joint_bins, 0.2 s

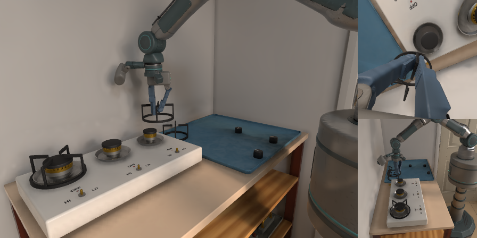R joints -25 53 74 0 53 56, 646 282 168, 0 0 -100, 52 85 0, 5. Torso joints 317. Base. Camera -118 664 387, 81 -51 -28, -54 -84 -3

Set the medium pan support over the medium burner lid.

114 133 116 128 135 142 7 128 128 128 128
